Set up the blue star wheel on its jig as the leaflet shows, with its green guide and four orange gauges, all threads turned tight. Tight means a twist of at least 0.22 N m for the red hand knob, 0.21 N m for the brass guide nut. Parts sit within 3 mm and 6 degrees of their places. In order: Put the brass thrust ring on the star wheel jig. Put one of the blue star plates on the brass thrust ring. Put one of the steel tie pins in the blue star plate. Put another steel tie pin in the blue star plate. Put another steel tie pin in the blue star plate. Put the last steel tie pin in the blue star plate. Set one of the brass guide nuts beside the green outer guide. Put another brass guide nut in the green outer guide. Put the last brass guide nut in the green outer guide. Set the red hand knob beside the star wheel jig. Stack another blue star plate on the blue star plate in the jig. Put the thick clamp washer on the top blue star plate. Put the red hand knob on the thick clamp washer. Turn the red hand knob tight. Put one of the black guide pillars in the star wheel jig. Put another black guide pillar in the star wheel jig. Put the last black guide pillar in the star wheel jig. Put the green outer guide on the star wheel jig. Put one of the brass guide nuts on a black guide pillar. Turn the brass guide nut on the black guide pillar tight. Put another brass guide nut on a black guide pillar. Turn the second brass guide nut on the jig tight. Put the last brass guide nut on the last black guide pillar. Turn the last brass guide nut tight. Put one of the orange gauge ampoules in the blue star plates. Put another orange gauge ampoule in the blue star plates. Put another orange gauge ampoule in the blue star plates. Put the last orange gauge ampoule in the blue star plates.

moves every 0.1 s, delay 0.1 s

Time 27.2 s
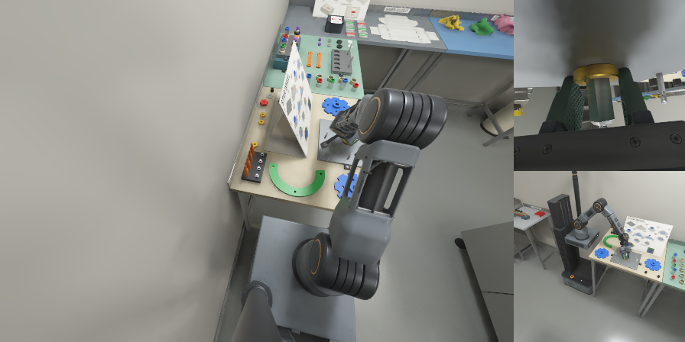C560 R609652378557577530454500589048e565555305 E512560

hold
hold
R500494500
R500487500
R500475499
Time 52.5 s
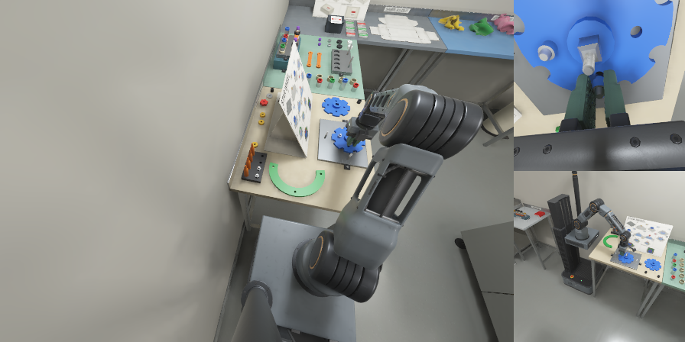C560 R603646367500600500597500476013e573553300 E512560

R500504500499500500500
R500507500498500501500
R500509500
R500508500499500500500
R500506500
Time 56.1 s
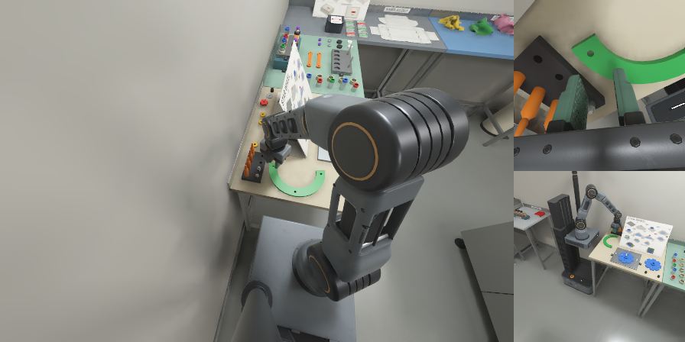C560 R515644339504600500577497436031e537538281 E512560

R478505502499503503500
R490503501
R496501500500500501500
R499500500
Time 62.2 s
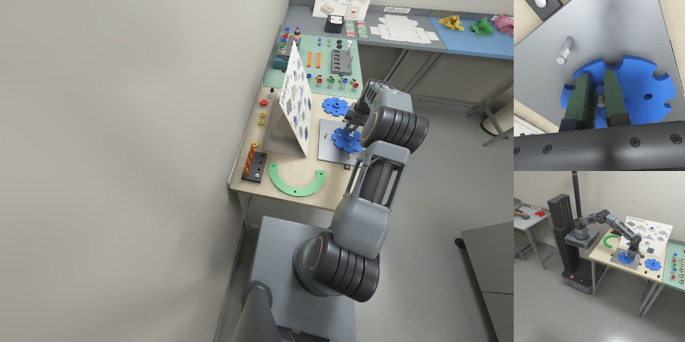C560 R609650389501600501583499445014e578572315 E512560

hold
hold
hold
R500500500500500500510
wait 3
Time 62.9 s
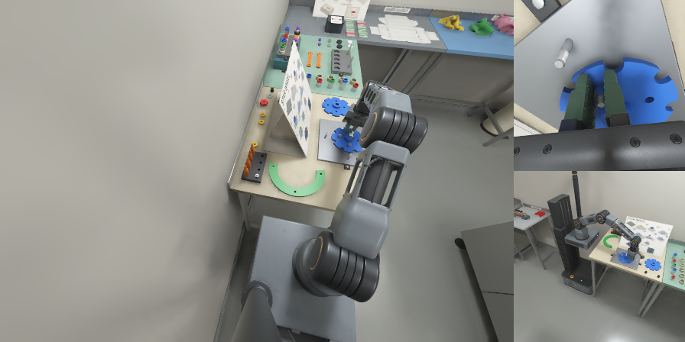C560 R609651389501600501583499445014e578573315 E512560

hold
hold
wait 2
R500494500500499499507
R498486499501497497500
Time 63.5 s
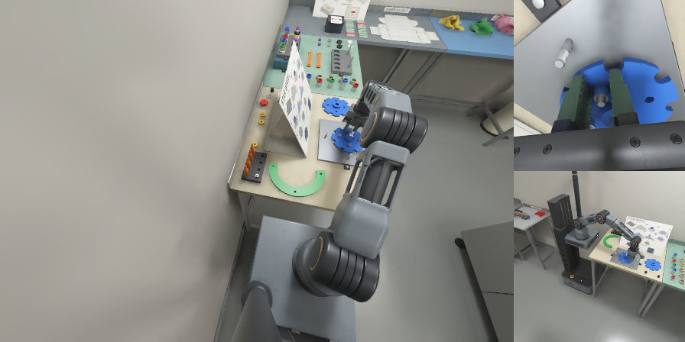C560 R609650389502600501584499445024e578572314 E512560

R493474496503491493500
R486466492504485490500
R476464484502481490500
R467468477500481491500
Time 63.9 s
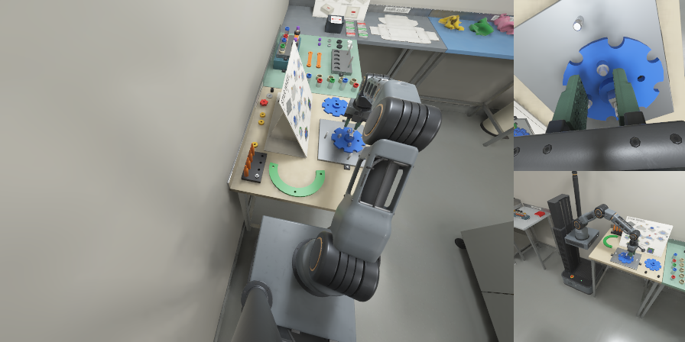C560 R603637385513599506592490462031e571558307 E512560

R461477471498484495500
R457487467497486499500
R456495465496488502500
R455500464496490503500
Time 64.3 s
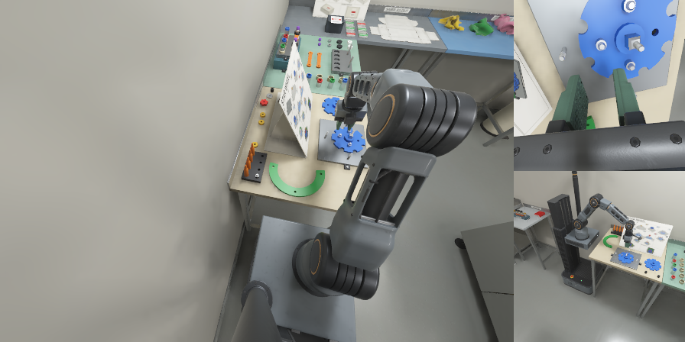C560 R588631374516598507597486481031e563547297 E512560

R455503464496490504500
R455504465496490505500
R453505465496489505500
R452505466497489504500
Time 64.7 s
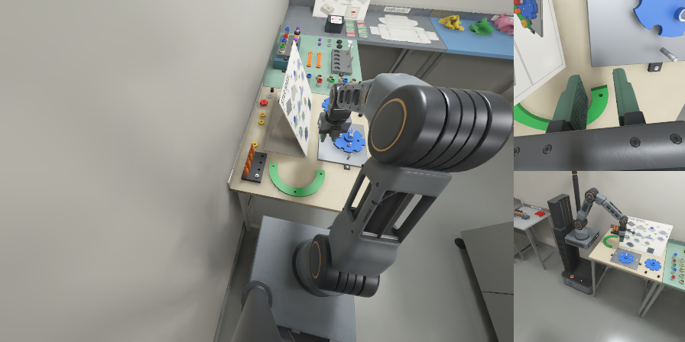C560 R569632358510599504599490497031e556539285 E512560

R451506468498488504500
R451507471498486504500
R450508474498486503500
R448509476499485503500
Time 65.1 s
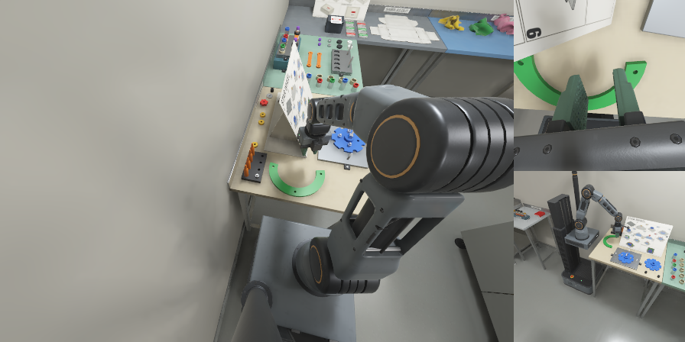C560 R546635344505600503598495519031e549535274 E512560

R447509478499486502500
R447511480499487502500
R446513481499488502500
R448514483498490502500
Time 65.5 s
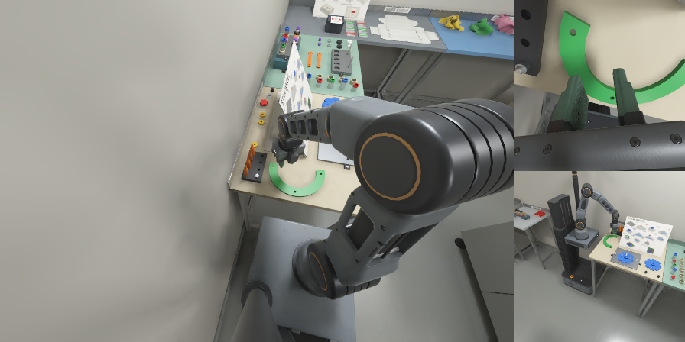C560 R527638336502600503593497536031e545534272 E512560

R451515484498492501500
R455515487498494501500
R467511490498497501500
R480507494
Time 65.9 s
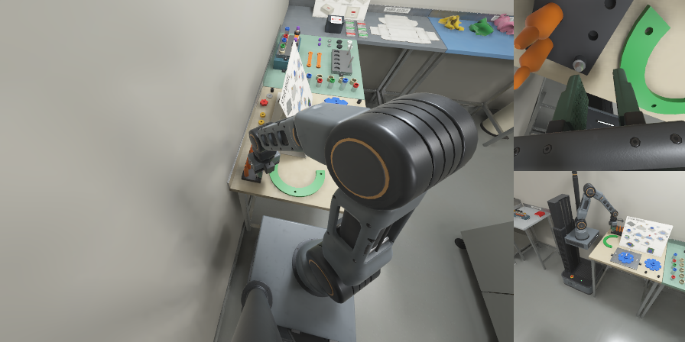C560 R507645328502600500588498547031e537536275 E512560

R490504497499500501500
hold
R500500501500500501500
hold
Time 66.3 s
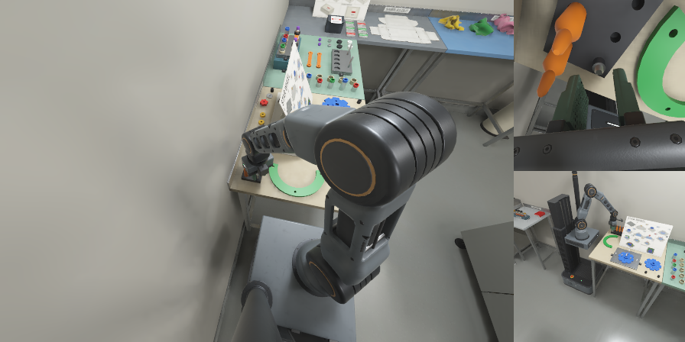C560 R504646328501600500588500547031e535537276 E512560

R500501500
R500504500
R501508501
R501513501
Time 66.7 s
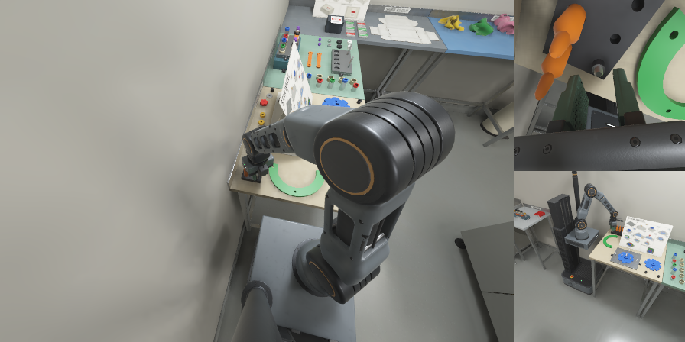C560 R504647328500600500588500547031e535537277 E512560

R500516500
R500515500
R500511500
hold
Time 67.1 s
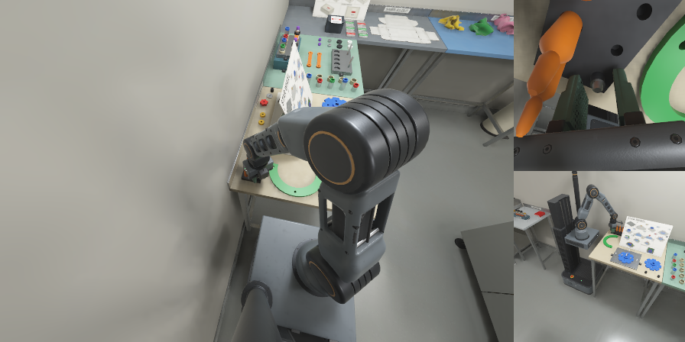C560 R504653328500600500588500547031e533539281 E512560

R500501500
hold
R500500500500500500469
hold
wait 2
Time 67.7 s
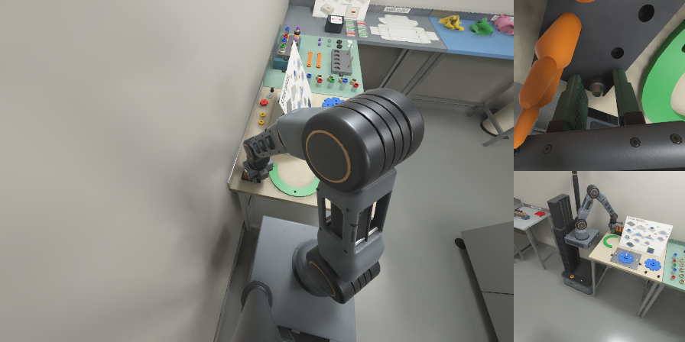C560 R504654328500600500588500547027e533539281 E512560

hold
hold
hold
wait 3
R500494500
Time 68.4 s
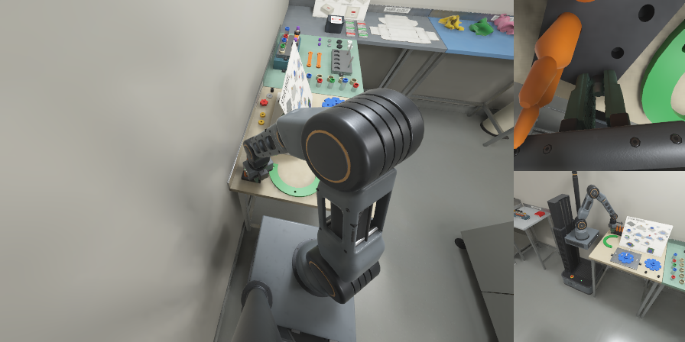C560 R504654328500600500588500547014e533539281 E512560

R503488501
R515486504500498499500
R531489508500497497500
R544490511499495496500
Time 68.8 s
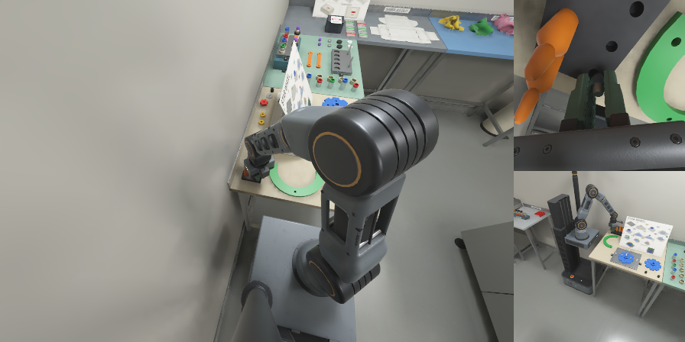C560 R507650329501600500588499548014e535538279 E512560

R550490512499494496500
R552490513500494496500
R553489514500493496500
R553489514499493497500
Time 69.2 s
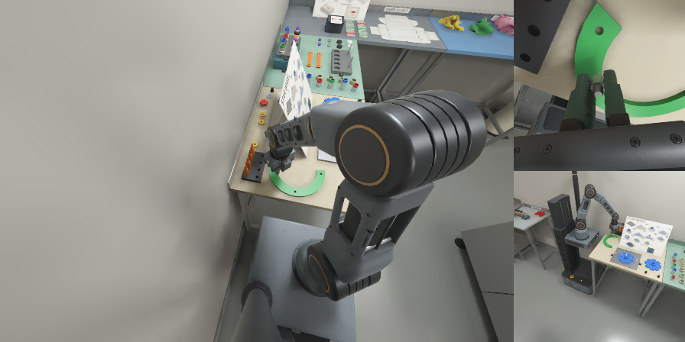C560 R529645334506600499583495555014e544536277 E512560

R554488515498493498500
R554489515498493498500
R553490515497493498500
R552492516496493499500
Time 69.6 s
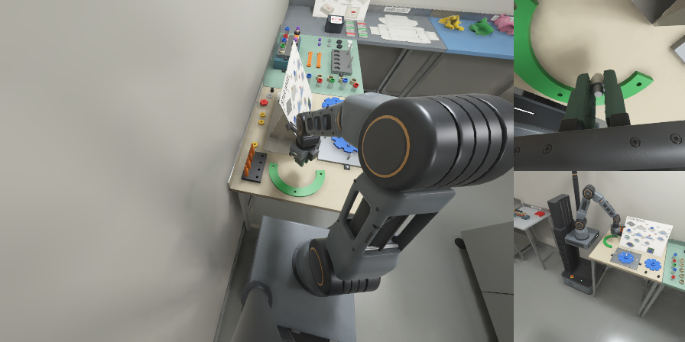C560 R549641340508600498578495563014e549536277 E512560

R553493518496493499500
R553495519496493499500
R553497519496493499500
R552500519497493499500
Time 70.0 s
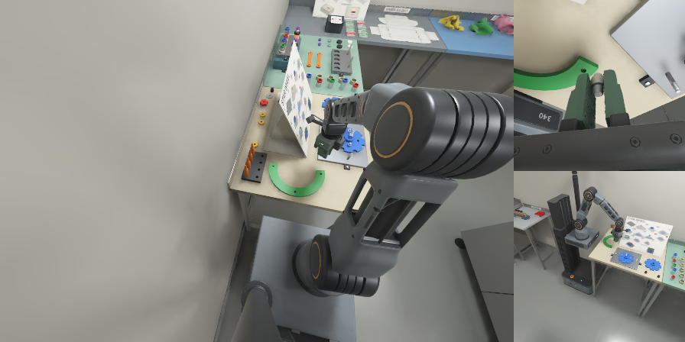C560 R573638348509599492570499571014e558539285 E512560

R553502520498492498500
R553503521499491499500
R552506522500490500500
R549510525502490502500
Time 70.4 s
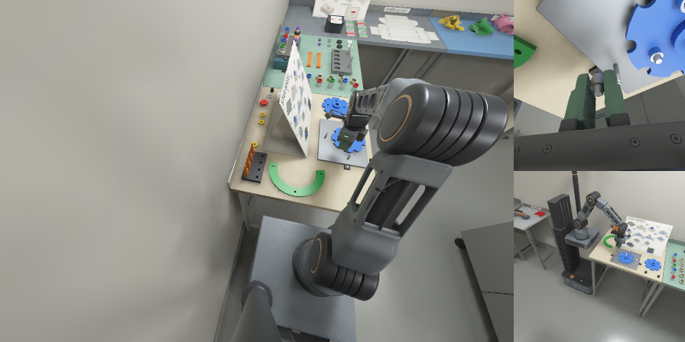C560 R595638356511599490561501579014e567546294 E512560

R545513528503491504500
R538515529504493506500
R530516528505494507500
R520513523505495505500
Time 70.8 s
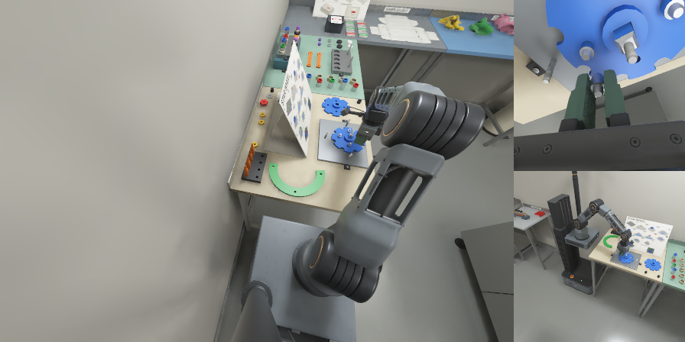C560 R611643366506600494552502585014e575555301 E512560

R511509515504497503500
R504504508
hold
hold
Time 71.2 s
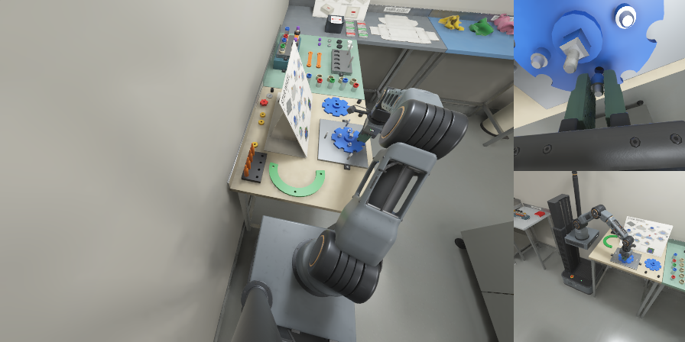C560 R617647373500600500548500588014e580562305 E512560

hold
R500504501
R499507501
R499509501
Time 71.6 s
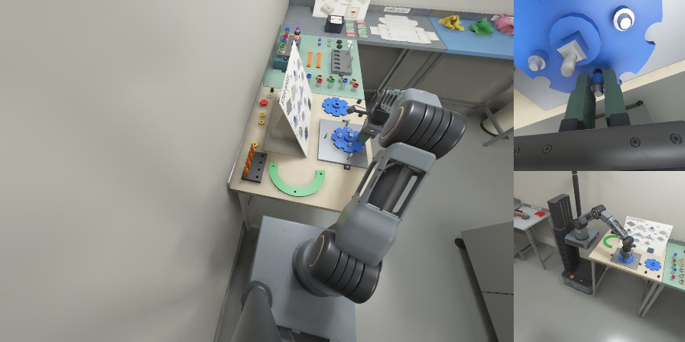C560 R617648374500600500548500588014e581562306 E512560

R500508500
R500506500
R500502500
hold
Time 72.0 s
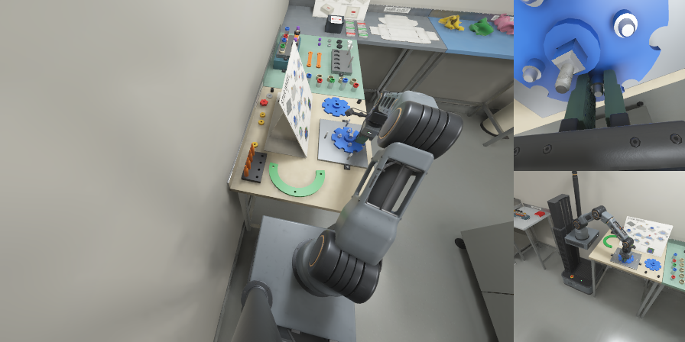C560 R617651374500600500548500588013e581563307 E512560

hold
R500500500500500500510
hold
hold
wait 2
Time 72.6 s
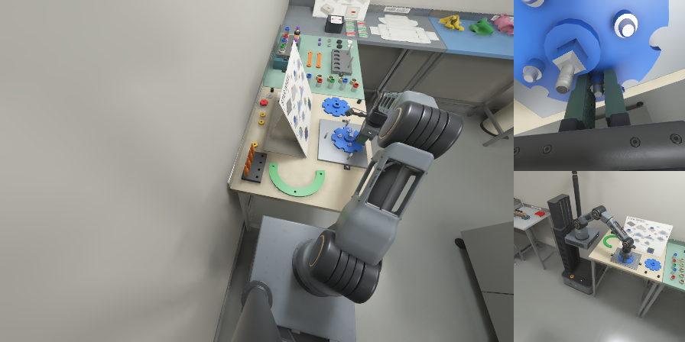C560 R617651374501600500548500588019e581563307 E512560

hold
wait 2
R500493500500500500519
R499485498500501500500
R495474493500504499500
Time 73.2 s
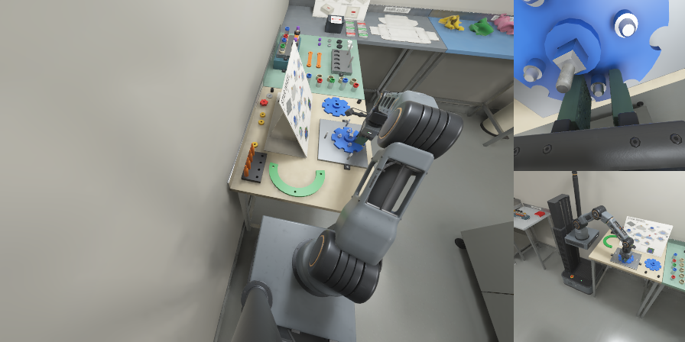C560 R617650374500600500548500588023e581563306 E512560

R487468487501507498500
R473468482502509499500
R461473478503511502500
R454481477503511504500
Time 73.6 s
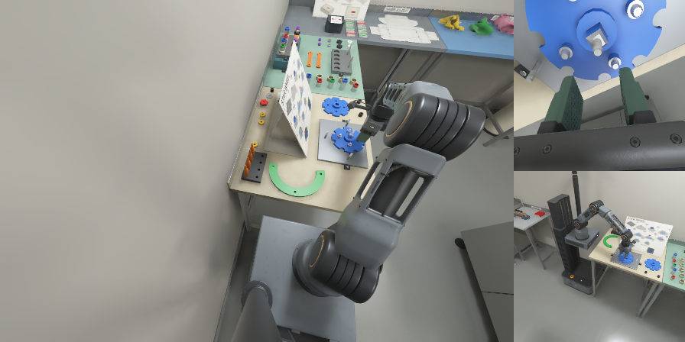C560 R611638369502600502556497583042e575553299 E512560

R450487478503510505500
R448492479502509505500
R447494480502508505500
R446496480501506505500
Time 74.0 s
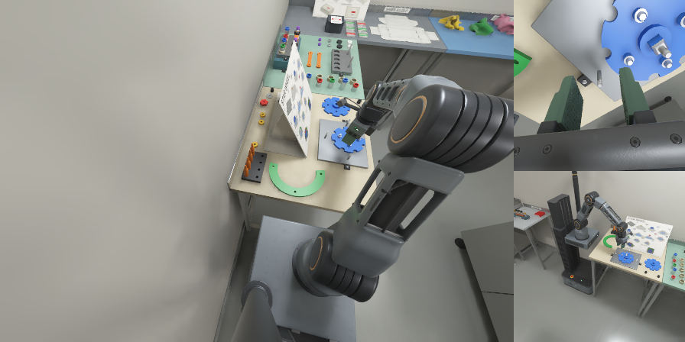C560 R591631359497600506568497574042e565541287 E512560

R447497480500504505500
R446498480500503504500
R445499480
R445500482
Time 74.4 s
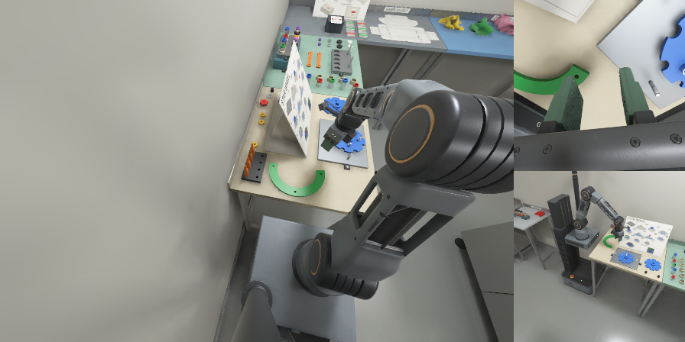C560 R568630351492599508573500569042e556536277 E512560

R446501484500499501500
R446501486501497499500
R445501489501495497500
R444502498503495495500
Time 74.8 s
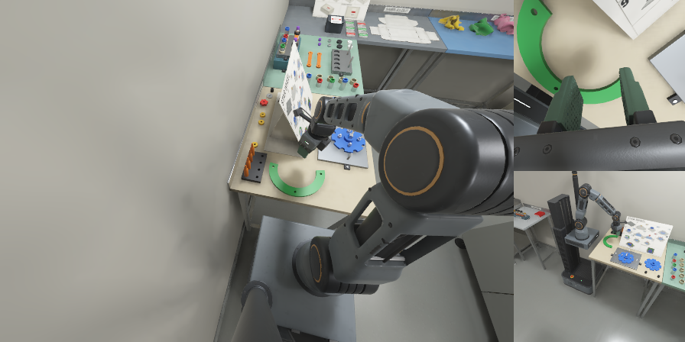C560 R543630343493599509571499570042e549533268 E512560

R446503508505495493500
R450503522508497493500
R457504534509501493500
R465508543509506496500
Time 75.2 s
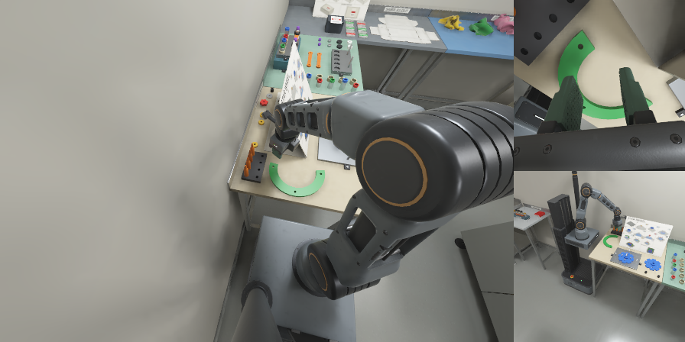C560 R521631348503598517567485573042e542535275 E512560

R471512547508511499500
R476521545504516503500
R478529540499520507500
R479534528494521511500
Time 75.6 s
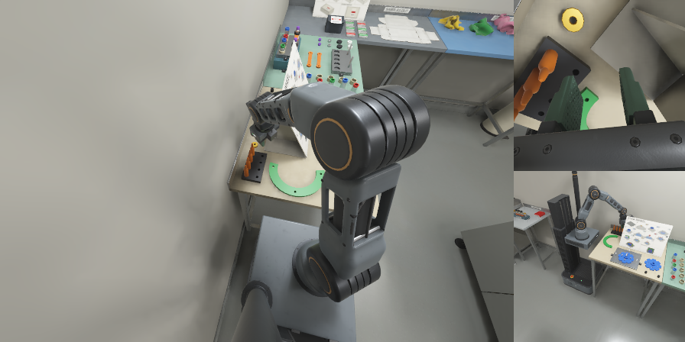C560 R509638366507597523579480558042e533545292 E512560

R480532515491519512500
R485525506492514510500
R490517502495508506500
R495508499497504503500
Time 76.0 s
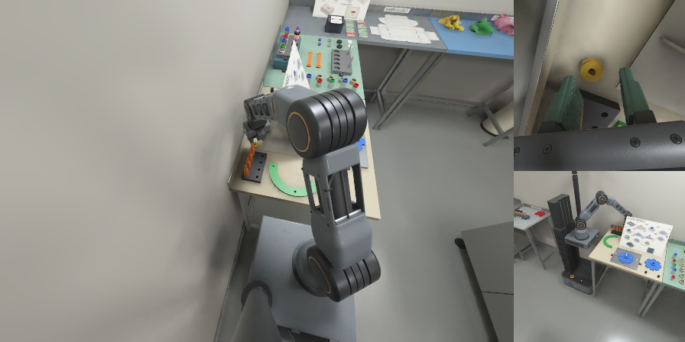C560 R502649372498599512592498538042e530553301 E512560

hold
hold
hold
R500506501
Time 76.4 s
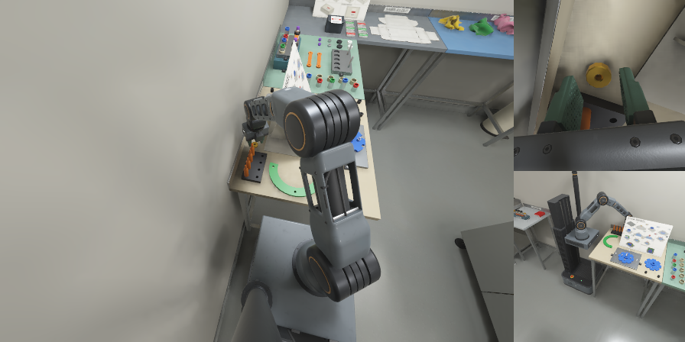C560 R501651372496599510593500536042e530553302 E512560

R500512501
R500515500
R501514499
R500509500
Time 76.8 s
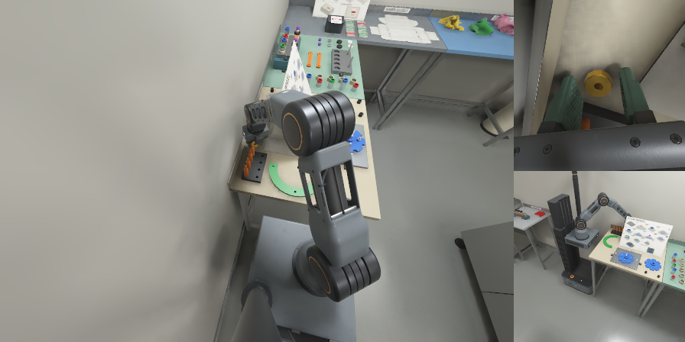C560 R501656372496599510593500536042e529556304 E512560

R500503500
hold
R500499500500500500460
R500500500500500500460
R500500500500500500460
hold
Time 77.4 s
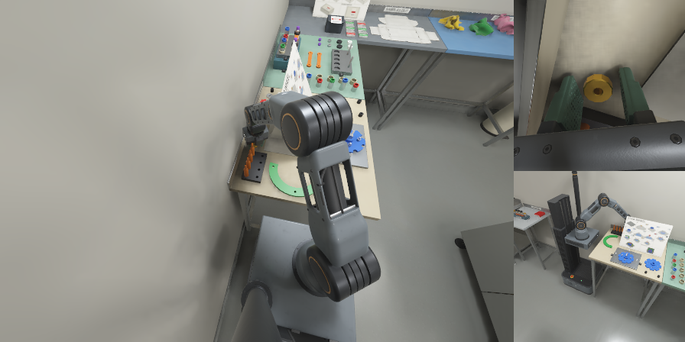C560 R501657372496599510593500536042e529556304 E512560

hold
R500500500500500500465
hold
hold
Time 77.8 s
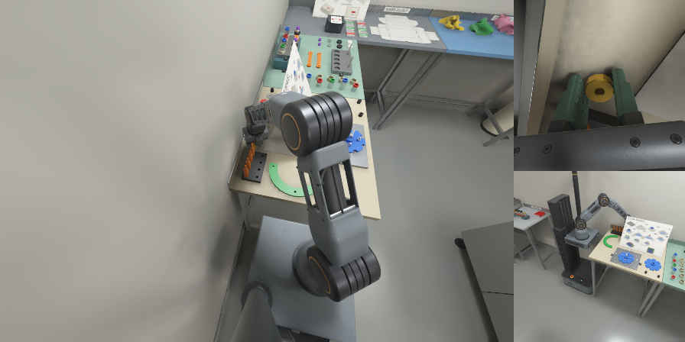C560 R501657372496599510593500536029e529556305 E512560

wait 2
R502495501501502500500
R506488501502505498500
R512478499504511496500
R517470495506515494500
R520465484506513494500
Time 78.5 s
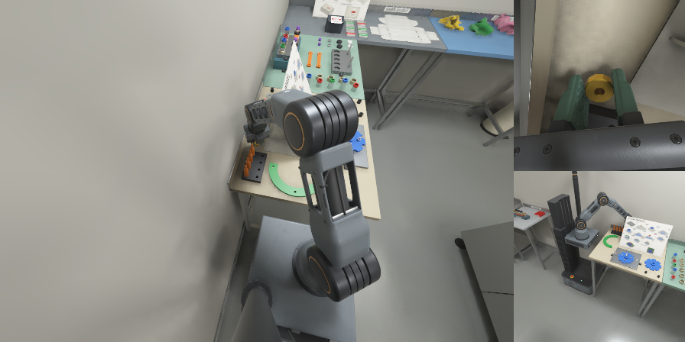C560 R503652372500599514596496528029e530553302 E512560

R520464472504509496500
R518470461501503499500
R518477456499499502500
R522483454497500504500
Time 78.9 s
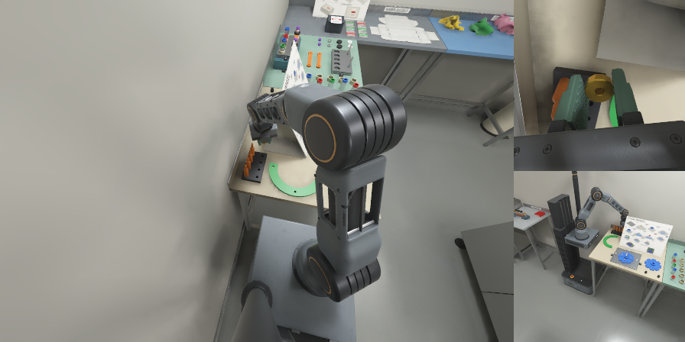C560 R511638361508598519598489515029e535542287 E512560

R527486456496503505500
R534487461497508505500
R540486465497512504500
R543486469498514503500
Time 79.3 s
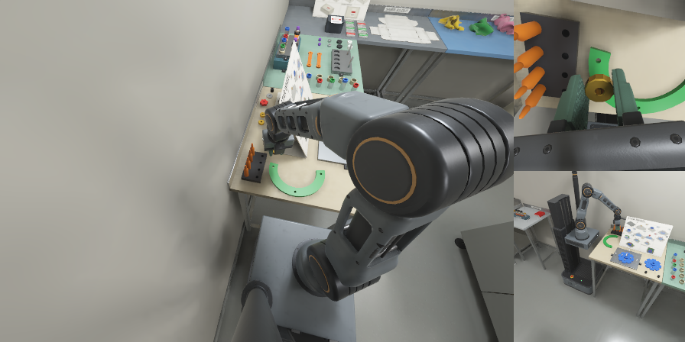C560 R523631343502599516599496510029e544534270 E512560

R544486471498515502500
R546486473498515502500
R547487474498514501500
R547487474499514500500
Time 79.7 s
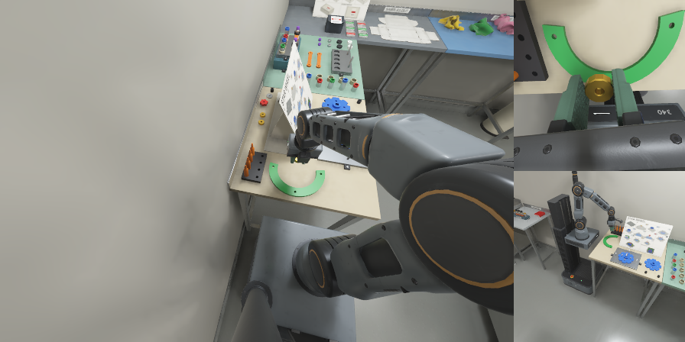C560 R541625331501599513599501489029e550531253 E512560

R547487474499514500500
R548488473499514500500
R548490474499513499500
R543492476499512499500
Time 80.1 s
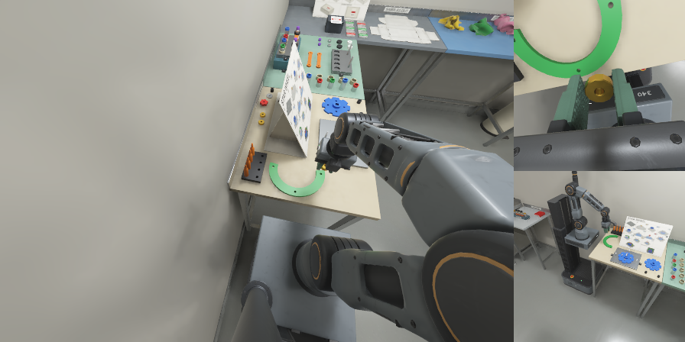C560 R563620318503599512594502466029e547533237 E512560

R537494478498511499500
R527497484498508499500
R518499490499505499500
R509499496
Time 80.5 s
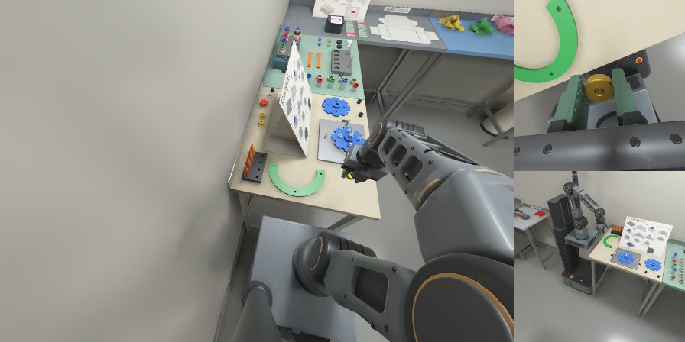C560 R577618310505599510589500454029e543533235 E512560

hold
hold
R500500500
hold
R500504500e500503501
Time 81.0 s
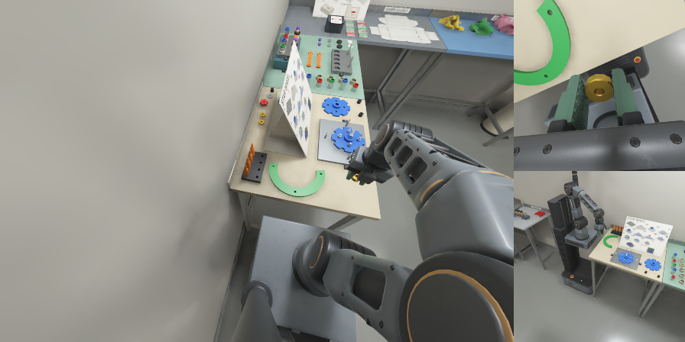C560 R579618310506599509588499453029e542533235 E512560

R500510500e500509501
R500516500e500516501
R500521500e501520501
R500525500e501521502
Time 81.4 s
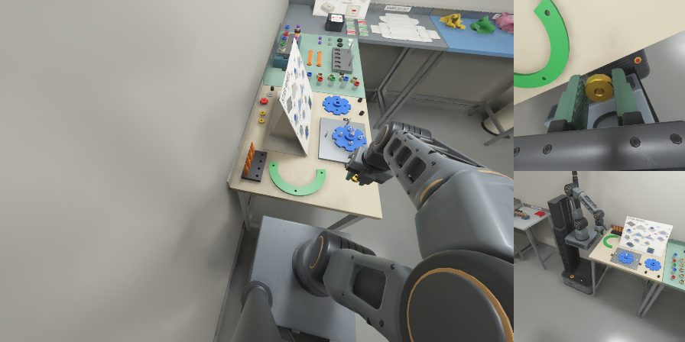C560 R579618310506599509588499453029e543533236 E512560

R500523500e501521502
R500521500e500521501
R500521500e500521501
R500520500e500521500
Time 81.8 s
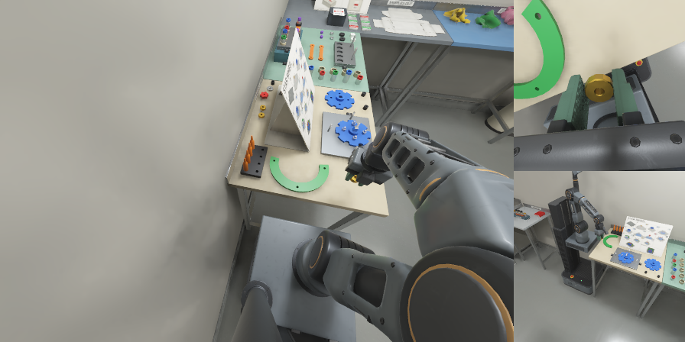C560 R579619310506599510588499453029e543534236 E512560

R500520500e500521500
R500520500e500521500
R500521500e500521501
R500520500e500521500
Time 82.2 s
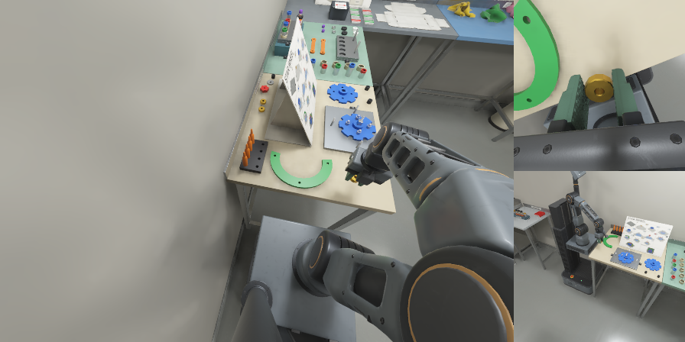C560 R579619310506599510588499453029e543533236 E512560

R500520500e500521500
R500520500e500521500
R500518500e500521499
R500515500e499522497
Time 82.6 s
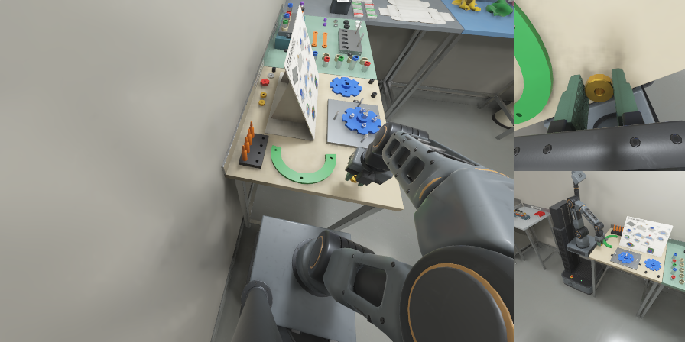C560 R579619310506599509588499453029e543534236 E512560

R500509500e499516497
hold
hold
hold
